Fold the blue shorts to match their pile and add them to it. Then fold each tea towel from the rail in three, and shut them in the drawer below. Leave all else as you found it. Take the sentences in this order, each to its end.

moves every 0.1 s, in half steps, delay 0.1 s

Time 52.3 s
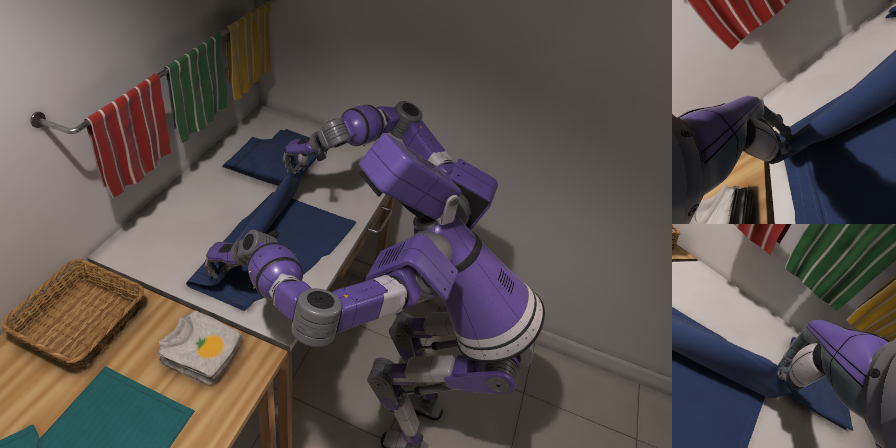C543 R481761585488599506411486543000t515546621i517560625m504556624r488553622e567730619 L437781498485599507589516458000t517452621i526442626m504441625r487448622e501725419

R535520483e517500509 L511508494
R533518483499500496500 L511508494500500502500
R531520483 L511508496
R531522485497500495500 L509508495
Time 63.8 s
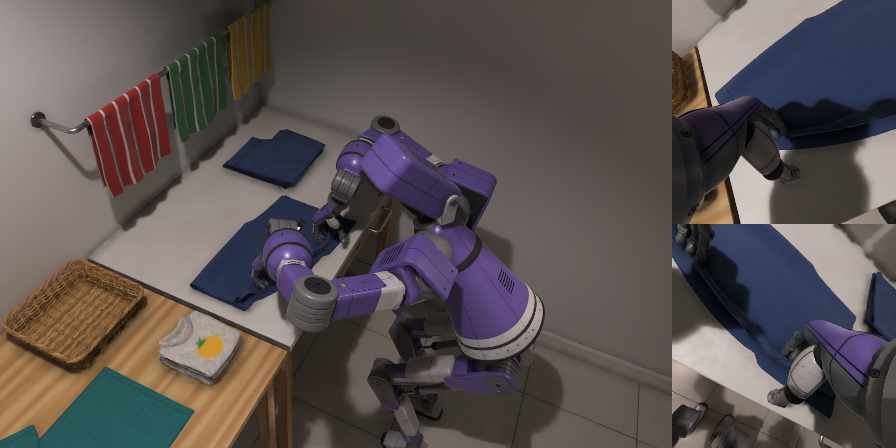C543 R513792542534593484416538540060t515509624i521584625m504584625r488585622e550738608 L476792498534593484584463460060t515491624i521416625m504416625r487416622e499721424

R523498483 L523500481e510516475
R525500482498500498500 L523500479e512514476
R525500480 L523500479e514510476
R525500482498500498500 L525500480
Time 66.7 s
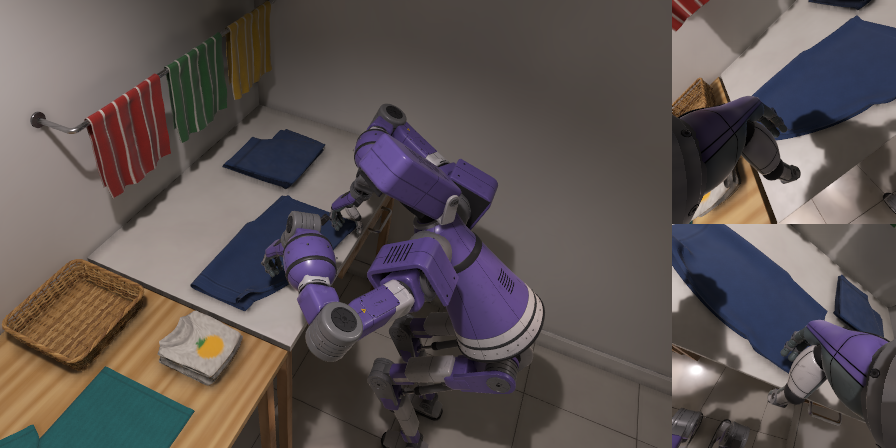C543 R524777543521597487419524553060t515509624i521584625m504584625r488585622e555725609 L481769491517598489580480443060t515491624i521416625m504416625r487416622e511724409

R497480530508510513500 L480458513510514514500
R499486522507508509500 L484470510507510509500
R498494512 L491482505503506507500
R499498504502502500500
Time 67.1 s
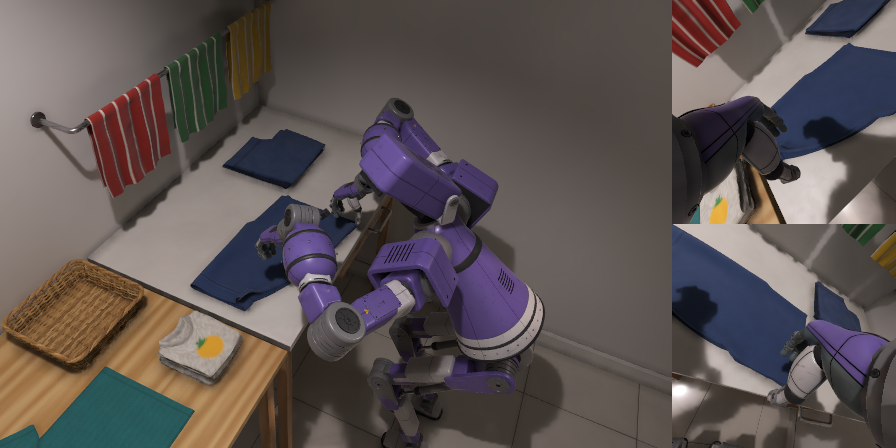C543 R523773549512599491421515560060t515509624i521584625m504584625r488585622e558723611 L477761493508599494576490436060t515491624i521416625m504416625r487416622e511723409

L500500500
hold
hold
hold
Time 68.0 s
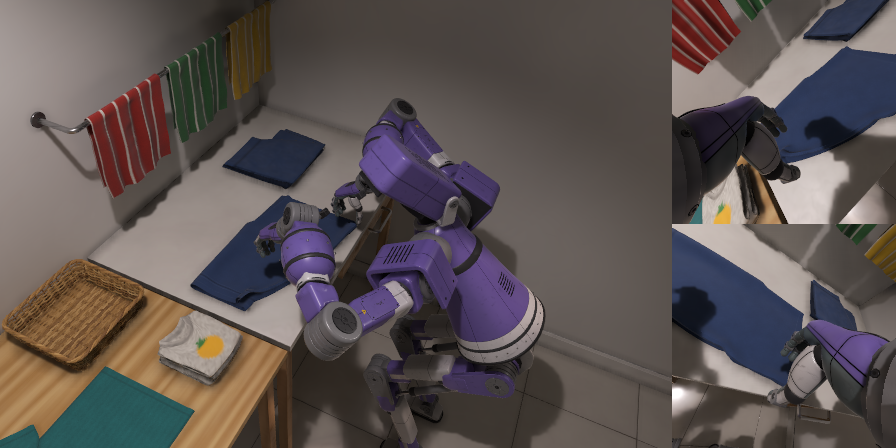C543 R525773548511599491424514563060t515509624i521584625m504584625r488585622e562722608 L477760494506600494573491432060t515491624i521416625m504416625r487416622e508723408

B487527467
B486532462
B485534459
B484536457
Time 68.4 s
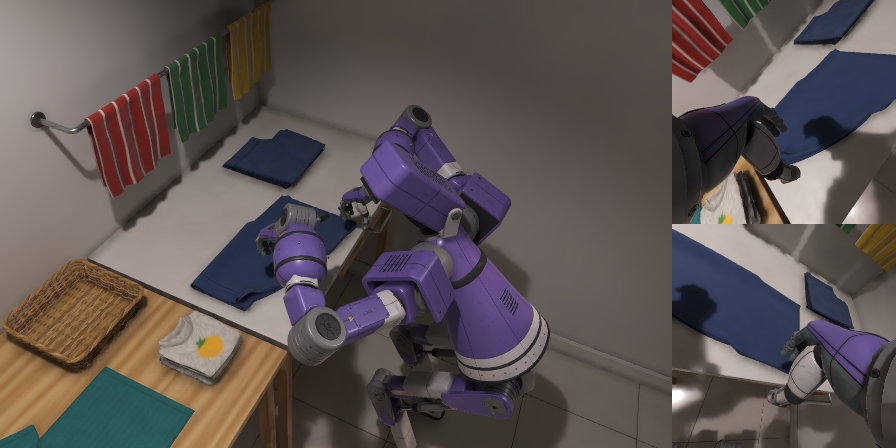C543 R530773542510599490431514571060t515509624i521584625m504584625r488585622e574722597 L477760493505600493565491425060t515491624i521416625m504416625r487416622e499723404

B484537455
B484537456
B484537455
B485534458
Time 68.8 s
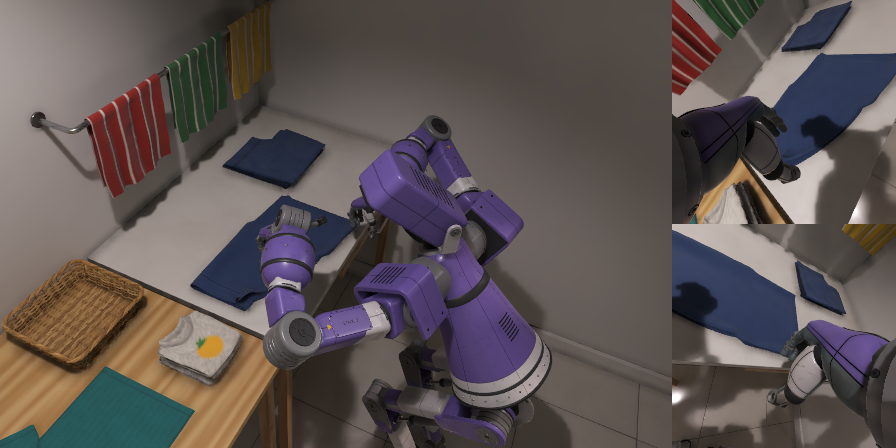C543 R535773535509599489440514579060t515509624i521584625m504584625r488585622e583722587 L476760493505600492556491418060t515491624i521416625m504416625r487416622e489723402

B487531462
B488527468
B490523472
B492517479
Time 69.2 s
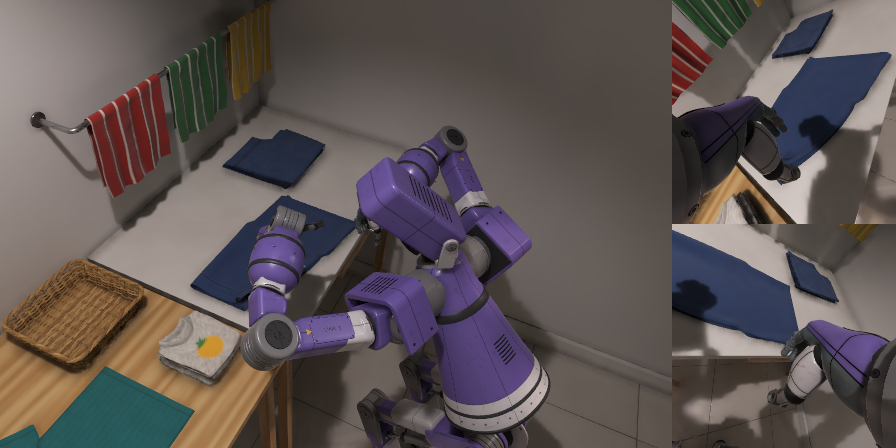C543 R539773527508599488449514585060t515509624i521584625m504584625r488585622e594722571 L476760492504600492546491412060t515491624i521416625m504416625r487416622e477723401

B495511486
B497505493
hold
hold
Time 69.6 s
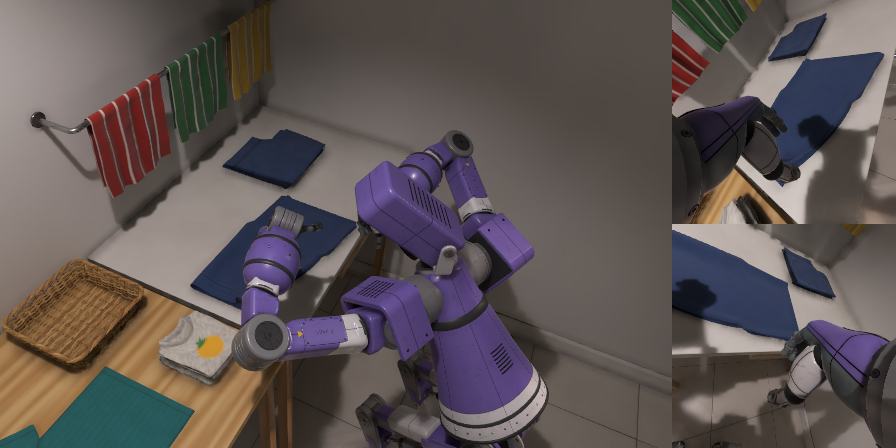C543 R540773525507599488452514586060t515509624i521584625m504584625r488585622e597722568 L476760492503600492544491411060t515491624i521416625m504416625r487416622e474723401

hold
hold
hold
L498500500
L492498497502498498500
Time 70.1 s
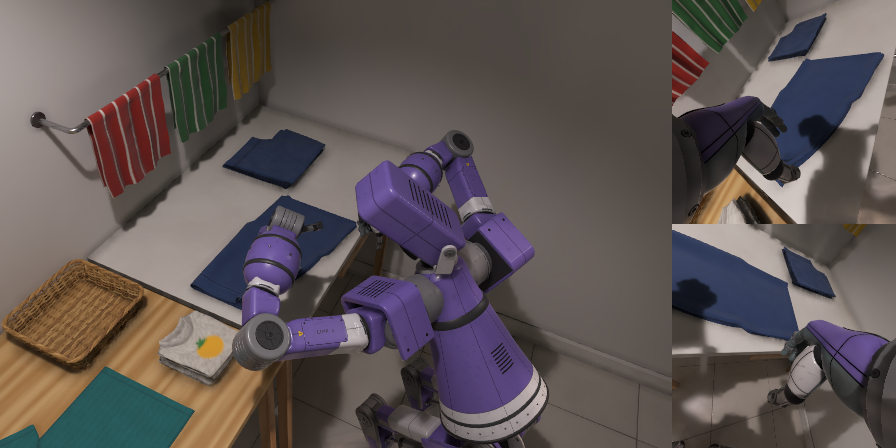C543 R540773525507599488452514586060t515509624i521584625m504584625r488585622e597722568 L476760493503600492544491411060t515491624i521416625m504416625r487416622e474723401

L483496493504494499500
L474492488507488497500
L464490482507484495500e508512477
L453490476509482493500e511516469
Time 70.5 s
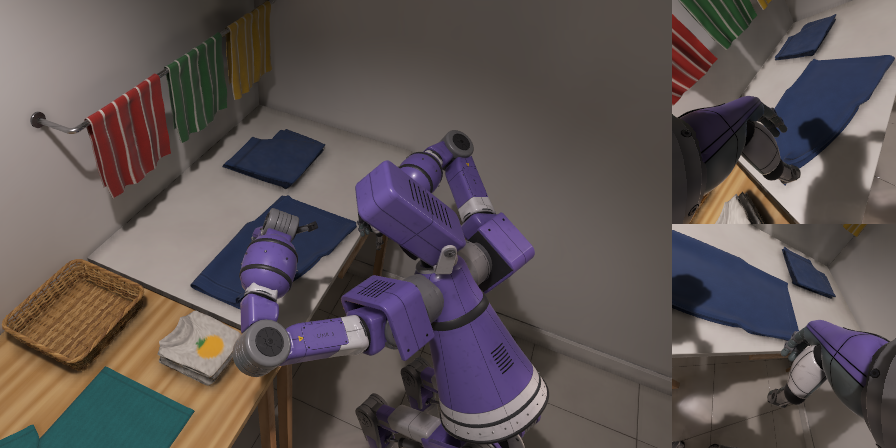C543 R540773525507599488452514586060t515509624i521584625m504584625r488585622e597722568 L471759490507600497550494414060t515491624i521416625m504416625r487416622e475726397

L445490473513480492500e511524467
L440492468516476488500e510538463
L437494464518474487500e512542463
L434500459519474485500e511550465
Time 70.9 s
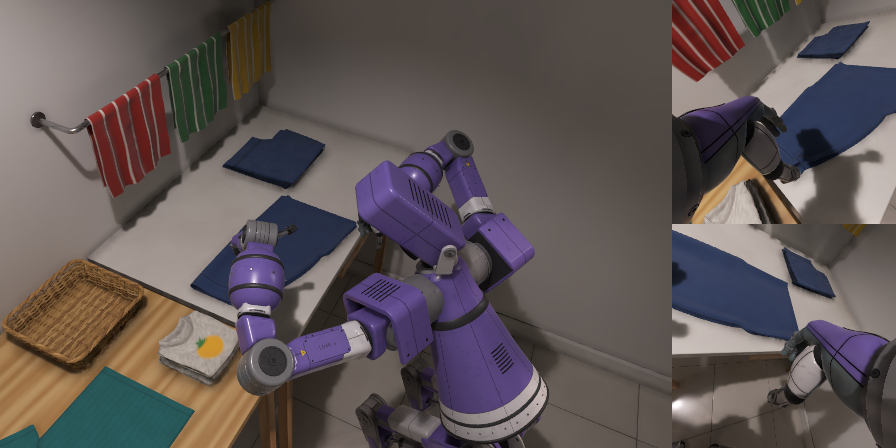C543 R540773525507599488452514586060t515509624i521584625m504584625r488585622e597722568 L460757485513599508562498422060t515491624i521416625m504416625r487416622e477730392

L430508459523474481500e511564471
L431520461524474477500
L436530470524478475500
L440540481526480474500e504582499
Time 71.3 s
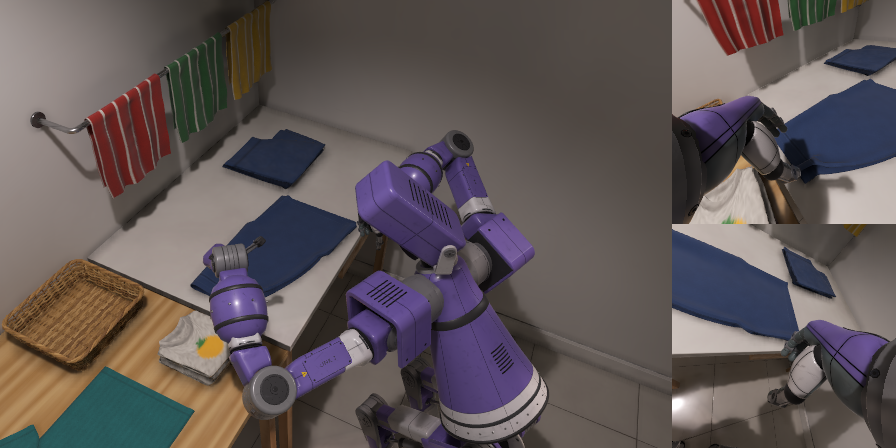C543 R540773525507599488452514586060t515509624i521584625m504584625r488585622e597722568 L446759478525593528576499435060t515491624i521416625m504416625r487416622e479744385

L450548496527484472500e498592512
L459554518527488470500e493596529
L469562540525494470500e488592549
L483568568523500467500e485592569
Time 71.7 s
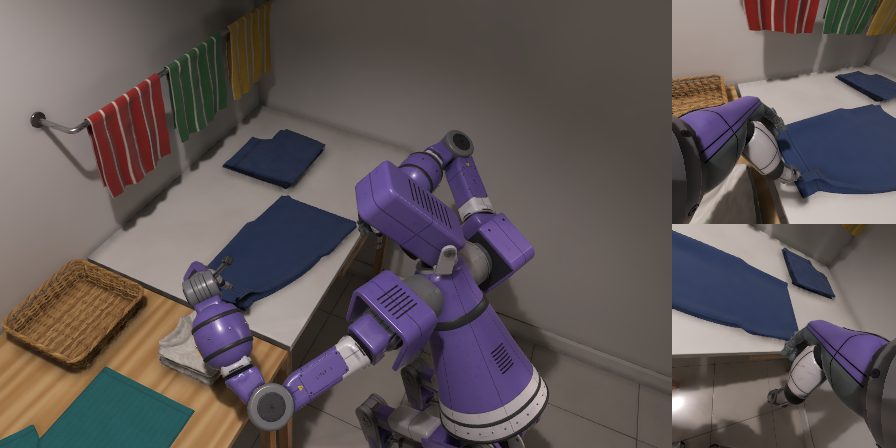C543 R540773525507599488452514586060t515509624i521584625m504584625r488585622e597722568 L437769479540578548581494442060t515491624i521416625m504416625r487416622e479762387

L501564599523506467500e482584586
L521554623521514469500e481566598
L540544646518520473500e480552614
L558528661514524478500e480534626
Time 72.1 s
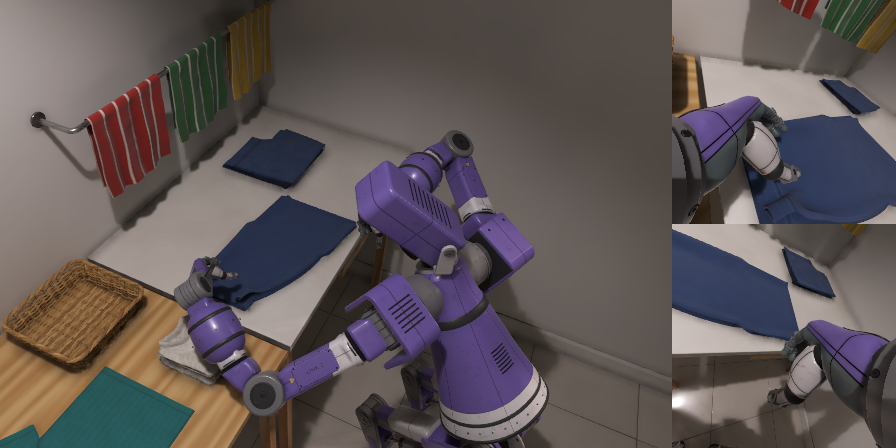C543 R540773525507599488452514586060t515509624i521584625m504584625r488585622e596722568 L440782506563555554572484432060t515491624i521416625m504416625r487416622e474781411

L574512663508530489500e484512629
L581500652505536509500e485490623
L582492634504540529500e486470613
L575490615502542541500e490456600
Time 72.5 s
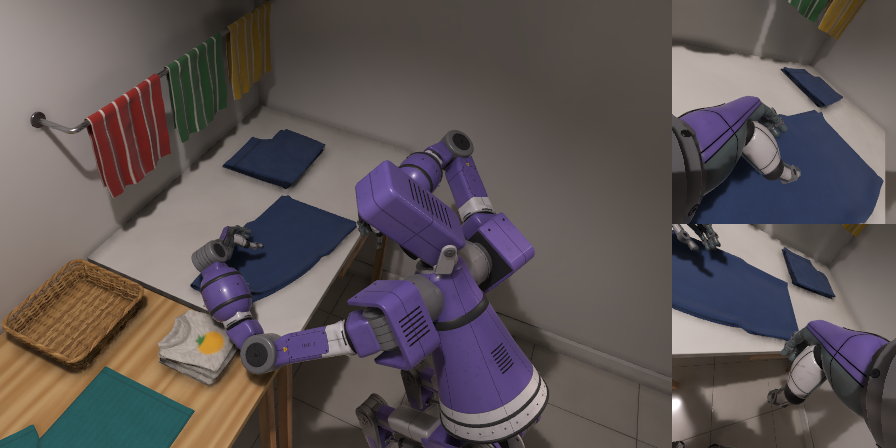C543 R540773525508599488452514586060t515509624i521584625m504584625r488585622e596722568 L455783534574554540555487418060t515491624i521416625m504416625r487416622e471782433

L573486605501542547500e493444596
L565484589499540546500e499438587
L557480576499538548500e504434580
L548478566499534548500e509432570
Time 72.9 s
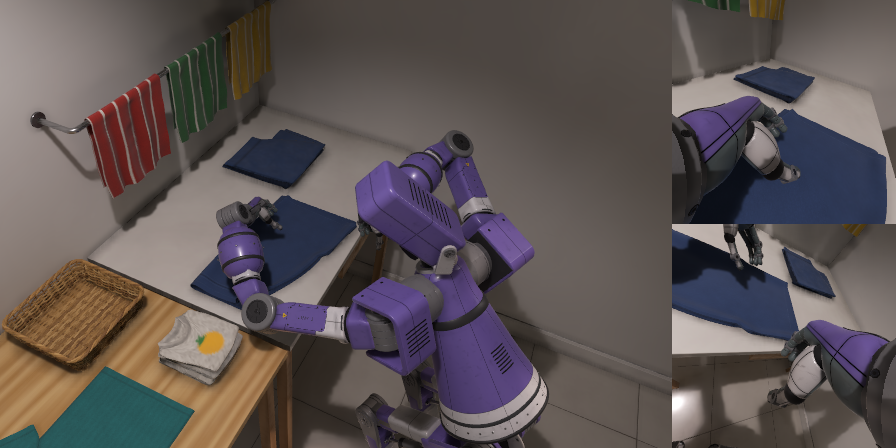C543 R540773525508599488452514586060t515509624i521584625m504584625r488585622e596722568 L470781555561577518528500404060t515491624i521416625m504416625r487416622e470771454

L540478557499530548500e513432561
L529478547499528546500e514434553
L520476540497524544500e517438545
L513476532497520542500e516442537
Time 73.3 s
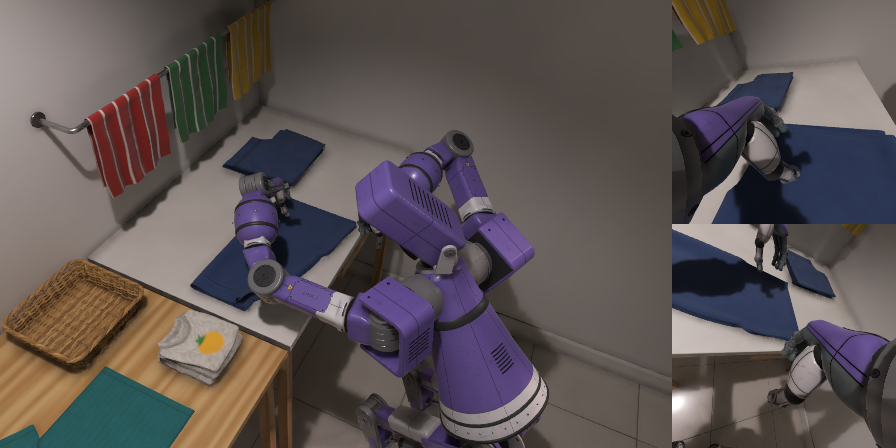C543 R540773525508599488452514586060t515509624i521584625m504584625r488585622e596722568 L477777566534594506505505400060t515491624i521416625m504416625r487416622e472756468

L508476526496518536500e518444529
L505478519497516532500e516454525
L502478514498512526500e515466521
L498484512499508520500e512470516
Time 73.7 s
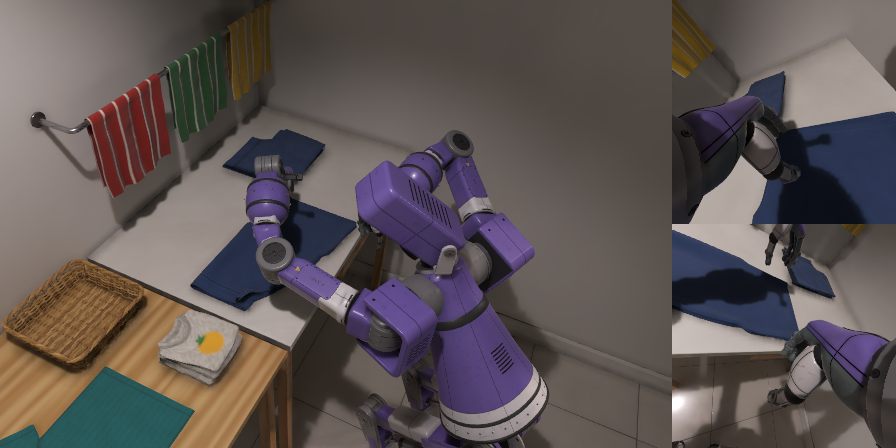C543 R540773525507599488452514586060t515509624i521584625m504584625r488585622e596722568 L477773571510600501491502400060t515491624i521416625m504416625r487416622e476745475

L499488508500506516500
L499494504
hold
L500498500500500502500
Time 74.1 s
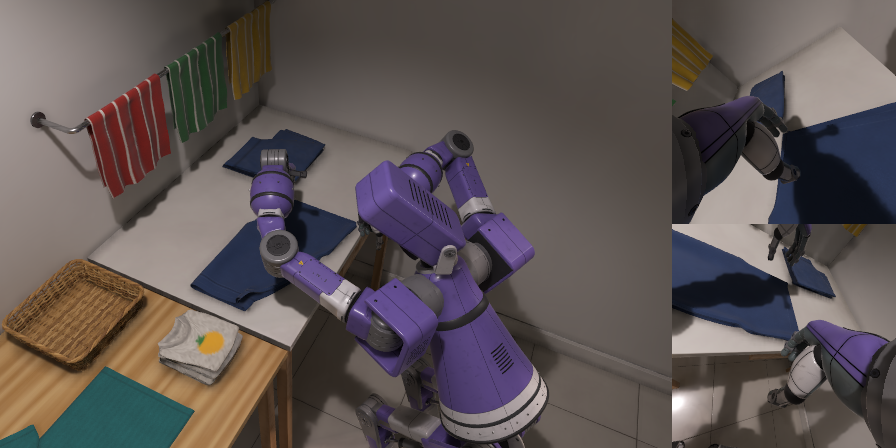C543 R540773525507599488452514586060t515509624i521584625m504584625r488585622e596722568 L477771572500600500488500401060t515491624i521416625m504416625r487416622e478740477

hold
L500500500500500500500
R500500502 L500502502
R492500513502502500500 L501504506
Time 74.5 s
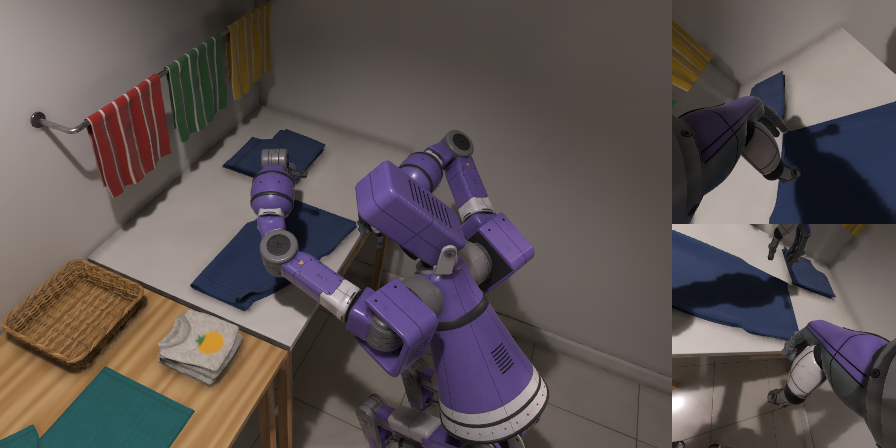C543 R540773525507599488452514586060t515509624i521584625m504584625r488585622e597722568 L477770572500600500488500401060t515491624i521416625m504416625r487416622e478740477

R484500526502506500500 L502506512
R475502541504508501500 L503512519500502500500
R467504554504510503500 L502518525
R462508559506512503500 L504522527500502500500
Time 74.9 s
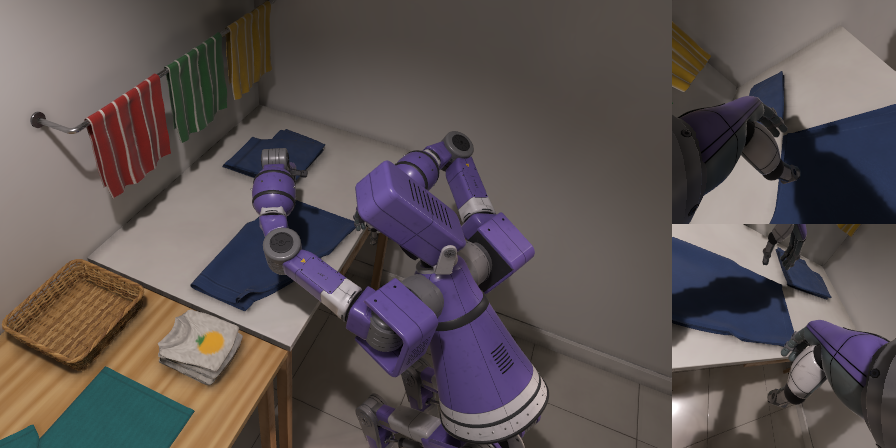C543 R536773532507599490455512589060t515509624i521584625m504584625r488585622e597724569 L477772575500600500487500401060t515491624i521416625m504416625r487416622e480741479

R460510563508514503500 L504526527500502500500
R462512559508516503500e494506501 L504528525500504500500
R465514555507516505500 L503526523
R468516550507514505500 L503526521500502500500
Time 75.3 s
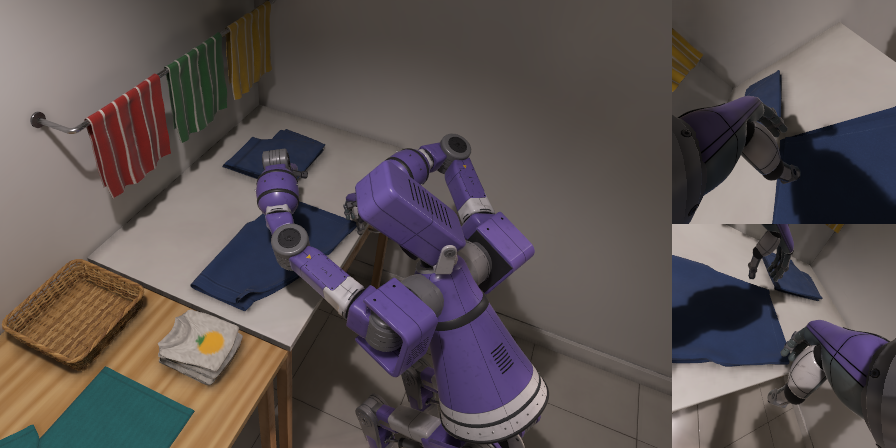C543 R527776547503600494466507594060t515509624i521584625m504584625r488585622e596727569 L478778581500600500485500401060t515491624i521416625m504416625r487416622e486743487

R471520544508514503500 L502528514500502500500
R473522540508514503500 L502530510500502500500
R476524537506514503500 L501530506500502500500
R479528533506512503500 L501532504
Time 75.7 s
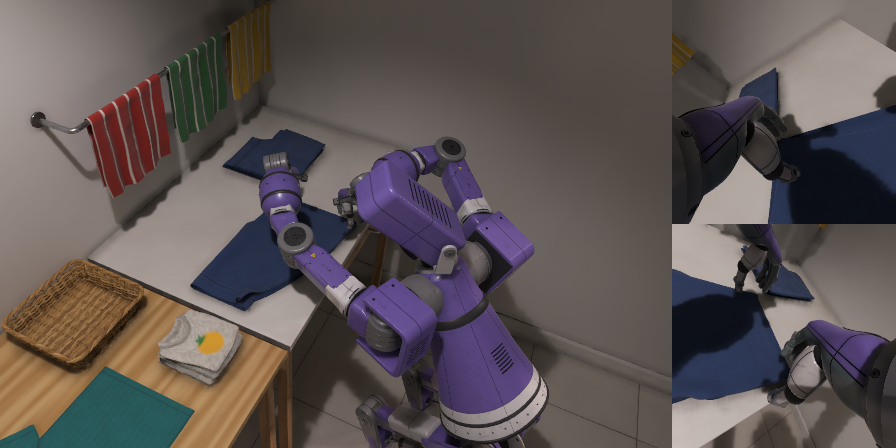C543 R522780555501600498475502597060t515509624i521584625m504584625r488585622e593729569 L478784584501600500483500401060t515491624i521416625m504416625r487416622e488745489

R479534529504510503500 L502532502
R482544522502508500500e484518500 L502532502
R487550518502506500500e490520500 L500530502
R492546513e492518501 L500524502
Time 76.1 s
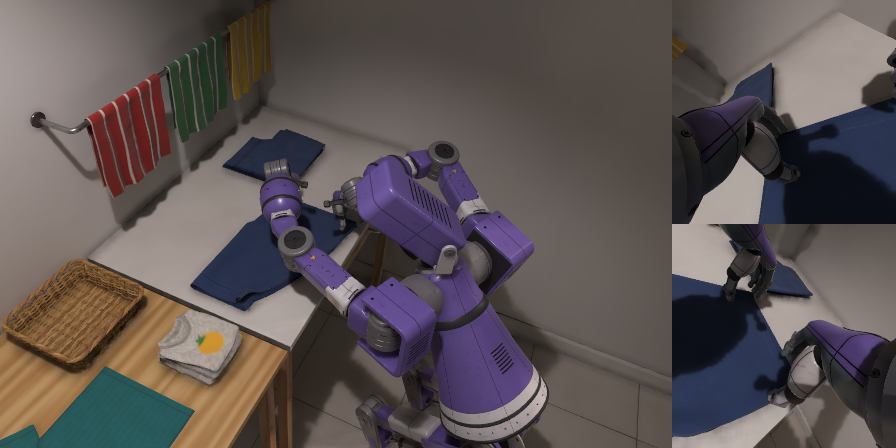C543 R517789561501600500482500598060t515509624i521584625m504584625r488585622e589734569 L479791584501600500483500401060t515491624i521416625m504416625r487416622e489750490

R495532507500502502500 L500516500
R497516504
L500502500
hold
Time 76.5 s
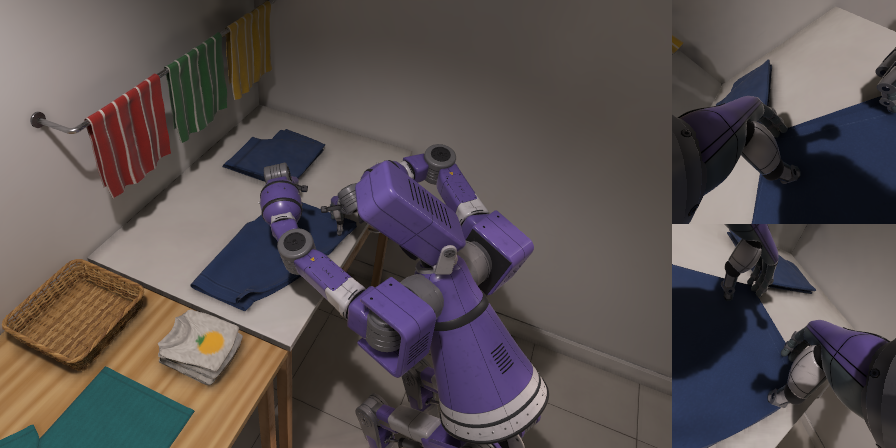C543 R517794562500600500483500599060t515509624i521584625m504584625r488585622e589736569 L479793584501600500483500401060t515491624i521416625m504416625r487416622e489751489

hold
L500502500
R500504500 L500506500
R500508500 L500508500
R500508500 L500508500
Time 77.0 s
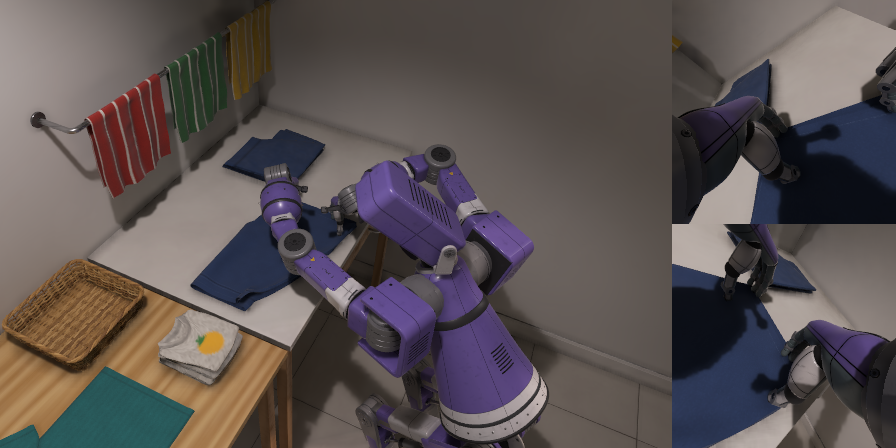C543 R517794562500600500483500599060t515509624i521584625m504584625r488585622e589736569 L479794584501600500483500401060t515491624i521416625m504416625r487416622e489751490

R500508500 L500508500
R500508500 L500508500
R500508500 Lr500499500
R500508500 L500506500r500498500
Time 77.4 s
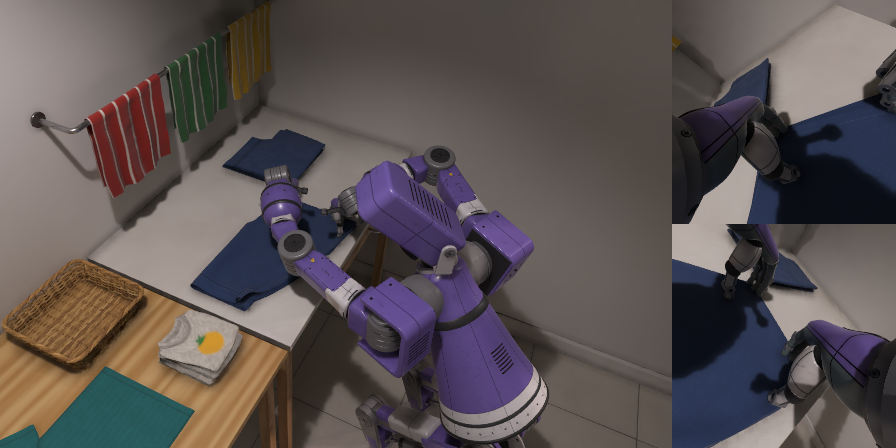C543 R517796562500600500483500599060t515509624i521584625m504584625r488585622e589738570 L479795584501600500483500401060t515491624i521416625m504416625r487417621e489752489

R500508500 L500506500r500497501
R500508500 Lr500496501
R500508500 L500506500
R500508500 Lr500496500
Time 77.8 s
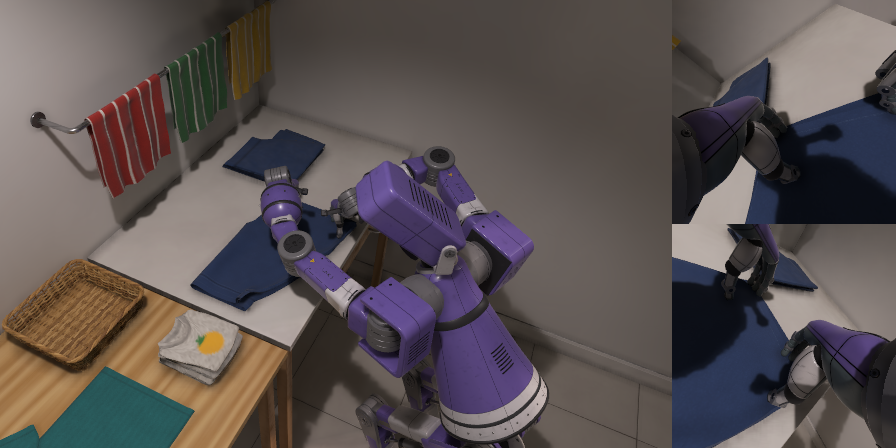C543 R517797562499600500483500599060t515509624i521584625m504584625r488585622e589738570 L479796584501600500483500401060t515491624i521416625m504415625r488417622e489753489

L498506500r500496500
R500508500 L498508500r500495500
Rt500504500i500498500r500495500 Lt500497500i500502500m500501500r499502500
R498510498t500510500i500494500m500498500r500494500 L498508498t501489500i500506500m500503500r499504500
R499510496t501521498i499489500m500494500 L499510496t501478497i500512499m500506499
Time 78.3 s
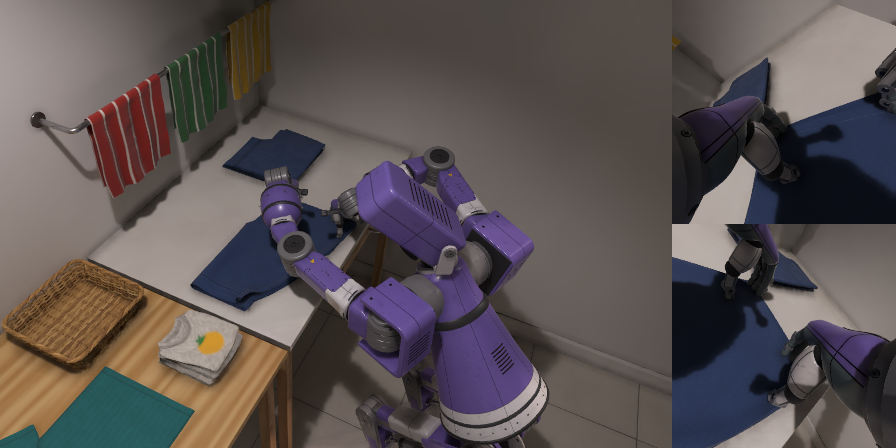C543 R517797562499600500483499599059t515510624i521583625m504584625r488582622e588738570 L479796584501600501483501401059t515489624i521416625m504416625r488418621e488753489

R499508496t502532494i499482498m501490499r500497500 L497510493t503467492i500519497m500511498r500503500
R499508496t503534490i499480496m501487498r500496500 L497510493t503468491i500521497m500513498r500505500
R499508496t502520494i500484497m500488499r500492500 L497508493t501484496i500514498m500510499r500508500
R501508494t500502500i500493499r500490500 L497506493t500498500i500506499r500506500
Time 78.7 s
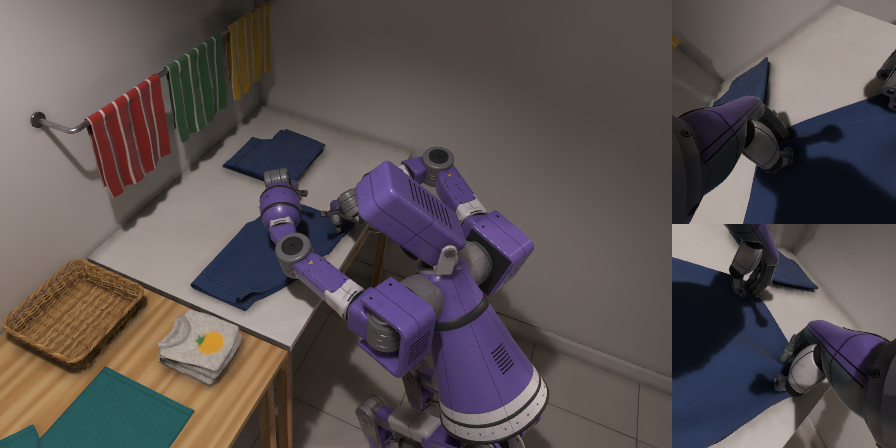C543 R516797561499600501483499599018t517539619i520568624m504575624r488577622e588738569 L479797583501600501483501401014t517459618i521433623m504427623r488423621e487754488

R501506494t498492505i500500501m500495501r500491500 L497506493t498513505i500496501m500499502r500501500
R499508494t498491504m500498501 L497506493t498521506i500491502m500496502r500499500
R499508494t499488504i500505502m500500501r500501500 L497506493t498521505i500490502m500496502
R499508494t499486503i501507502m500501501r500504500 L497508493t499513503i500494502m500499502r500502500
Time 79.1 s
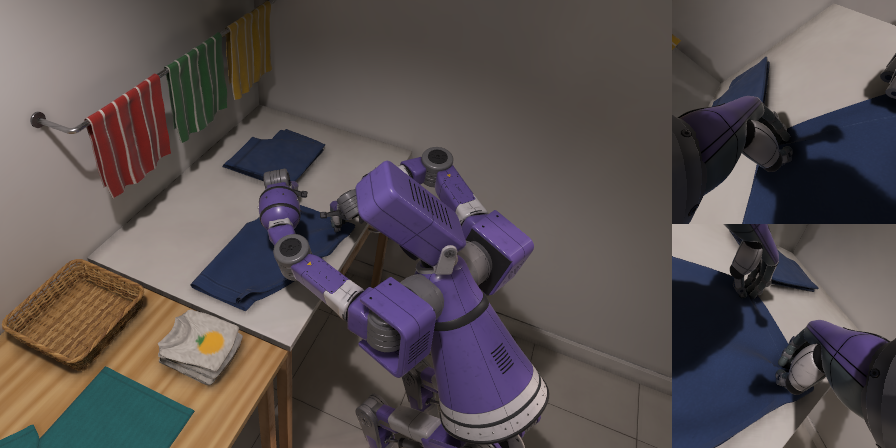C543 R516797560499600501483499599012t516539621i520562623m504569624r488567622e587739569 L479797582501600500483501401017t516465621i521435623m504430624r488427622e486754487

R499510494t499486503i501508502 L497510493t499509502i500495502
R497510493t499490502i501505501m500497501r500500499 L497512493t500501501i500500501m500503501r500504500
R497510493t499492502i501504501 L497512493t501491499i500503500m500502500r500505500
R499510494t500498501i500499501m500496501r500496500 L497512493t502478494i500510497m500506498r500505500
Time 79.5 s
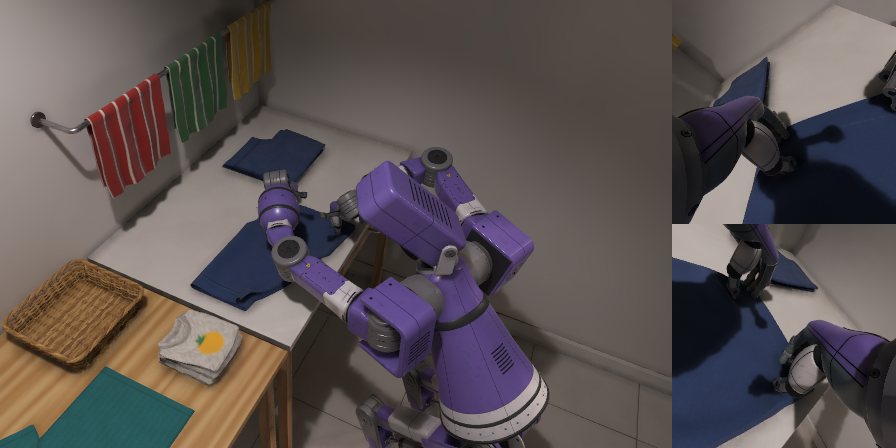C543 R516797560499600501483499599025t515529623i521567625m504571625r488570622e587739569 L478796581500600501483501401031t515476624i521431625m504429625r488429622e485754485

R499510494t500502500i500500501m500499500r500496500 L497512493t504468488i499517495m500510497r500504500
R499510492t501515496i499492498m500496499r500496500 L497510493t503471487i499517494m500510497r500503500
R499510492t503528490i499485495m500491497r500497500 L497508493t502483492m500508498r500503500
R499508494t504531486i499482493m500489496 L497508493t502484492i500512496m500507498r500503500
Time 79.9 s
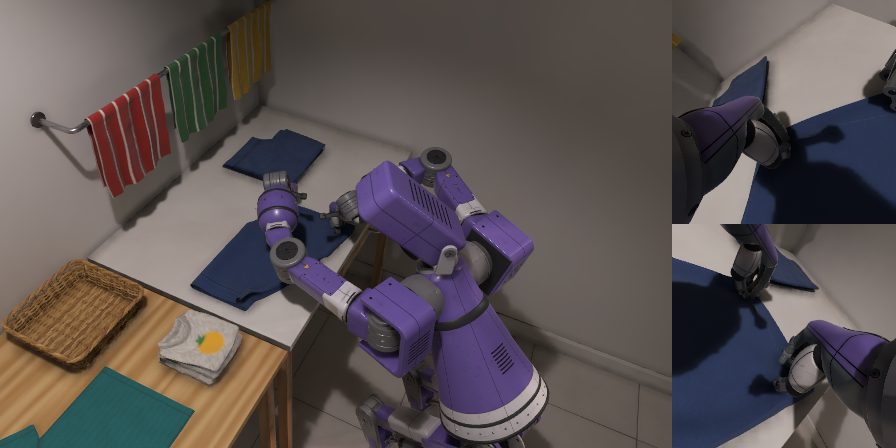C543 R515797558499600501483499599014t515537622i521563624m504568624r488565621e586739569 L478797580501600501483501401001t516454618i520440623m504436623r488435621e483755484

R499506496t503521490i500487495m500491497r500497500 L495508493t502484492i500513496r500503500
R499506494i500486495m500494499r500497500 L495510491t503483491i500514495m500507498
R499508494t503518491i500485495m500495499r500497500 L495510491t503482491i499515495m500508498r500503500
R497508495t503519490i500484494m500495499r500497500 Li499516495
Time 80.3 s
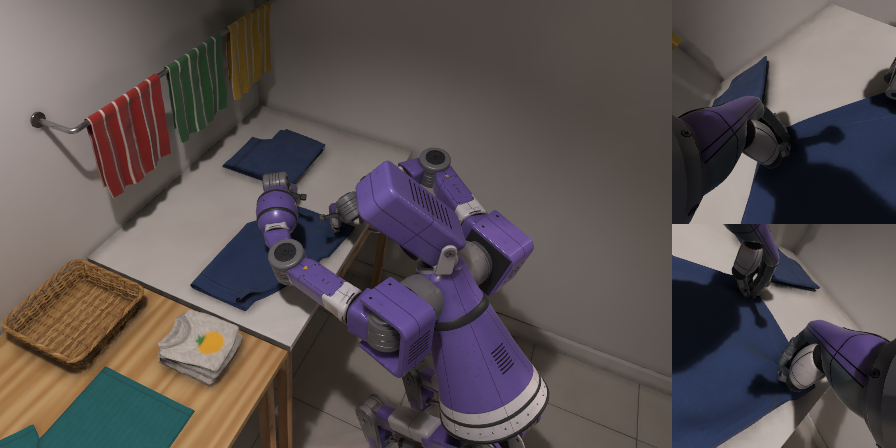C543 R515797557499600501483499599000t516546619i521560623m504560622r488562621e585739568 L478797579501600501483501401000t517453619i521440623m504438623r488438621e482755483

R497508495i499483494m500494499r500497500 L497510493
R497508493t503520490 L495512491t503481491i500517494m501508498r500502500
Ri499482494r500498500 L495512491t503480490r500502500
R499510494t503521489i500481493m501494498r500498500 Li500518493m500509497r500502500
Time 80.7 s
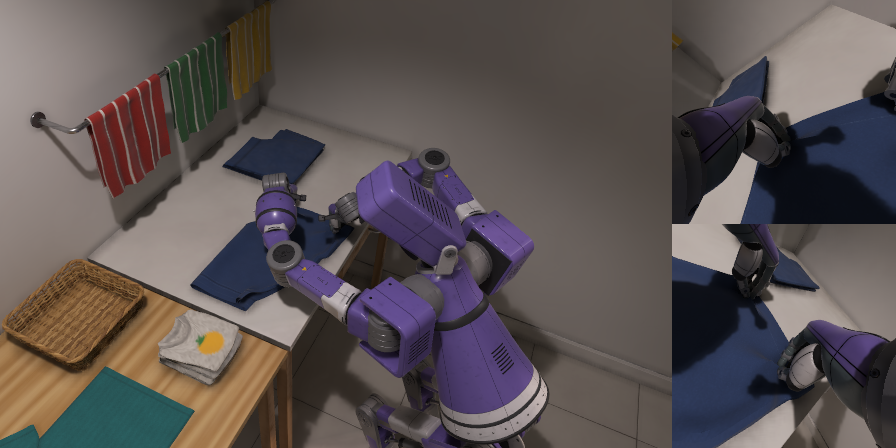C543 R515797557499600501483499599000t516547620i520561624m504558623r488559622e585739568 L478797578501600501483501401000t517453620i521440624m504439624r488441621e481755482

Ri500480493r500497500 L497512495t503479489i499519493r500502500
R498510498t503522488m501493498 Lr500502500
R498508498 Lm501509497
Ri498480492r500498500 Lt503478488i499520492r500502500
Rt503523487m500493497 L496512497m501510496
